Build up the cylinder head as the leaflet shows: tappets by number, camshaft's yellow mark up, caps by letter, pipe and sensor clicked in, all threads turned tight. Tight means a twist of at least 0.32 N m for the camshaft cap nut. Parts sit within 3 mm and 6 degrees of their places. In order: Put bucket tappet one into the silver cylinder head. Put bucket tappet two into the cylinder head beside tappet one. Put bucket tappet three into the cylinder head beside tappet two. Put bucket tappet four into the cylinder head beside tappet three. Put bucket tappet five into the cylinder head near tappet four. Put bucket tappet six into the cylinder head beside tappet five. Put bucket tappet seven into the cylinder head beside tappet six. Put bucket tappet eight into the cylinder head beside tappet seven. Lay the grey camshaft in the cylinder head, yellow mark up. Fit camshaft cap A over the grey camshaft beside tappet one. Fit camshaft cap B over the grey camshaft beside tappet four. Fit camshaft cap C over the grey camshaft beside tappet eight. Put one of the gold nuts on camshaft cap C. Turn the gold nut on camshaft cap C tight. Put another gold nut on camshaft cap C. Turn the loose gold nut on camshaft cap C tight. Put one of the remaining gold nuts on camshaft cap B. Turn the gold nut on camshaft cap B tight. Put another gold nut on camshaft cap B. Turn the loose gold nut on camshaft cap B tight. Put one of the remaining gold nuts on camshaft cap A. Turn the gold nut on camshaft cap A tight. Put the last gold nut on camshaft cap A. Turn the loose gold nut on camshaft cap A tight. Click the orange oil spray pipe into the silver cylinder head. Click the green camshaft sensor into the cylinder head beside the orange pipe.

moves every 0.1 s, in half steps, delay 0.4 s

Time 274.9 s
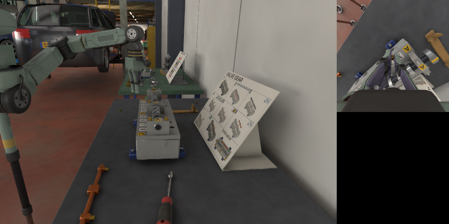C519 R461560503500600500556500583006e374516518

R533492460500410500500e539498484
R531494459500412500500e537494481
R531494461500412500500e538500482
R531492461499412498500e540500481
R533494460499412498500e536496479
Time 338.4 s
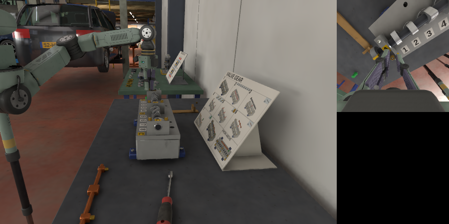C519 R473559515500600500448500415016e384515514

hold
hold
hold
hold
hold
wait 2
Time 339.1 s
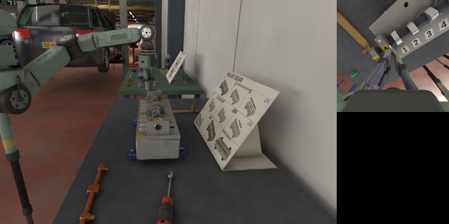C519 R473559515500600500448500415008e384515514

R500500500500508500500
R500500500500548500500
R500500500500592500500
R500500500500612500500
R500500500500616500500
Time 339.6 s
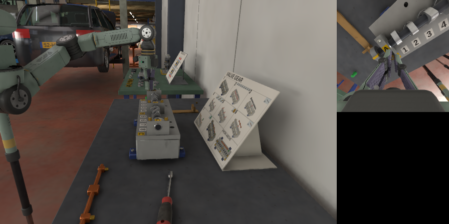C519 R473559515500600500448500415006e384515514

R500500500500616500500
R500500500500614500500
R500500500500616500500
R500500500500614500500
R500500500500616500500
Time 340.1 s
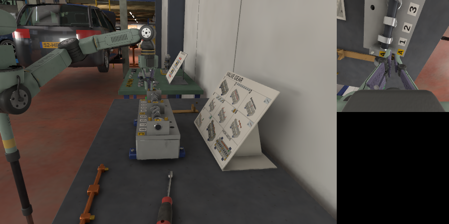C519 R473559515500600500403500478006e385519516

R500500500500614500500
R502500499500616500500
R502500499500614500500e502498499
R502500499500612500500
R502500499500614500500
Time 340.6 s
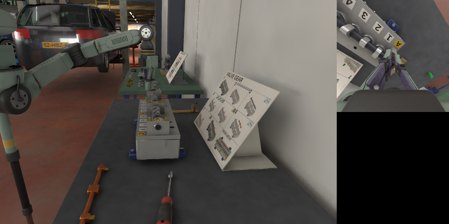C519 R473559515500600500435500576006e386524517

R502500499501616502500e501496497
R501500497500616500500e498488496
R501500497500612500500
R499500498500614500500
R499500498500616500500e500498500
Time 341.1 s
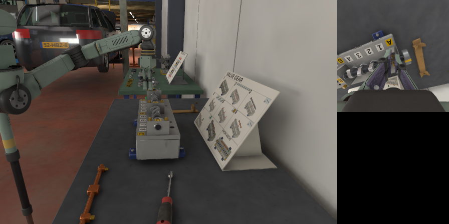C519 R473559515500600500537500593006e387526518

R499500498501614502500
R499500498500612500500e503502501
R499500498500614500500
R499500498500616500500e499492498
R499500498501606502500
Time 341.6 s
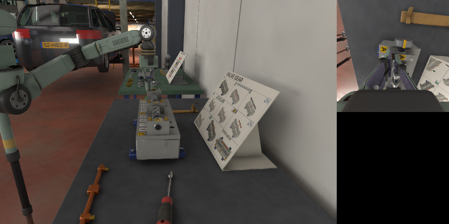C519 R474559515500600500600500509006e387525517

R499500498500566500500
R500500500500524500500
hold
hold
R500500500500500500510
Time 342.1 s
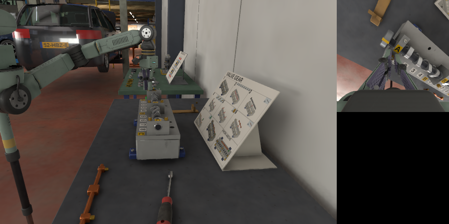C519 R473559515500600500557500418006e387525517

hold
hold
hold
R500500500500492500500
R501500502500452500500
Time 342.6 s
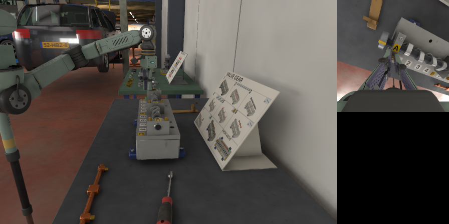C519 R473559515500600500547500412008e387526517

R501500502500412500500
R501500502500394500500
R499500503500390500500e492476493
R499500503500388500500
R497498504500390500500
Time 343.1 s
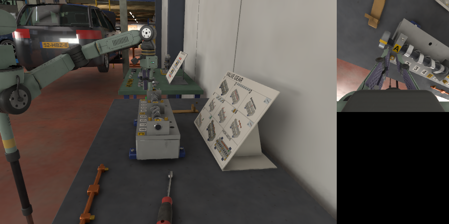C519 R474559515500600500561500421016e387525517

R497498504499392498500
R496500502499390498500
R497500499500388500500
R497500499500392500500
R498500496500392500500e495494498
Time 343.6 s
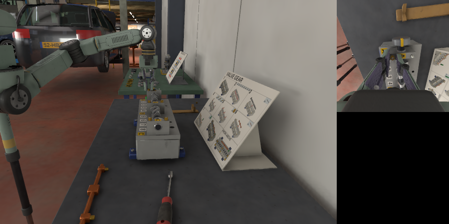C519 R473559515500600500599500511016e386520516

R496500497500392500500
R498500496500390500500e496504502
R497500495500390500500e500508504
R500502496500390500500
R500500496500390500500e500500500
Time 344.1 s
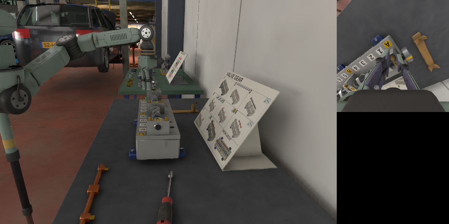C519 R473559515500600500540500592016e384515514

R502498495499392498500
R503500496499392498500e503504501
R503500496500390500500e505506502
R505500497498398501500
R504500498500438500500
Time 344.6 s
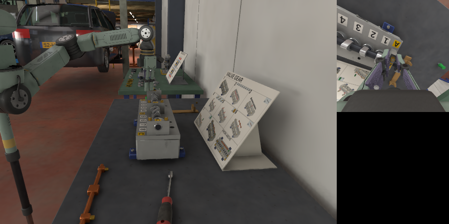C519 R472559514500600500440500580016e384515514

R502500499500480500500
hold
hold
R500500500500500500484
hold
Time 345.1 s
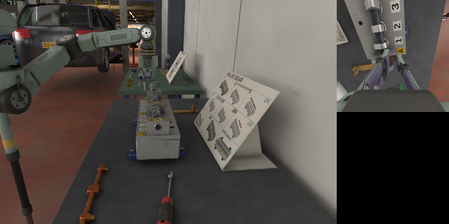C519 R473559513500600500400500504016e384514514

hold
hold
R500500500
hold
hold
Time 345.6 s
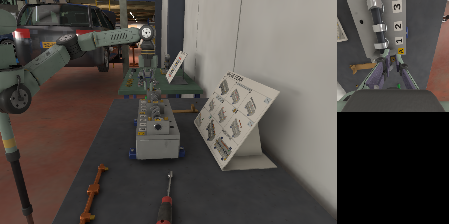C519 R473559513500600500400500502010e384514514

hold
R500500500500508500500
R497500499500548500500
R496500500500592500500
R495500503500612500500
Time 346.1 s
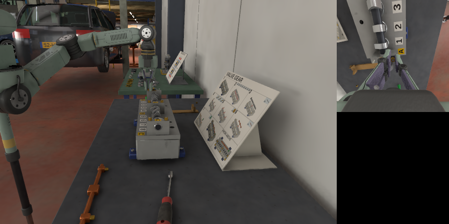C519 R473559513500600500400500502009e384514514

R495500503500614500500
R496500505500616500500
R498500505500614500500
R498500505500616500500
R501500506500612500500
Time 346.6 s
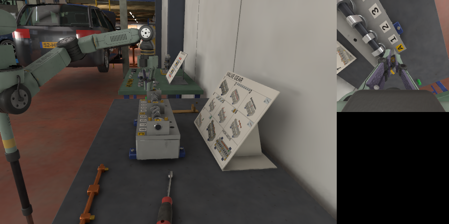C519 R472559514500600500417500556009e384518515

R501500506500616500500
R503500505500612500500
R505500504500612500500e504508500
R505500504500616500500e503496496
R505500502500614500500
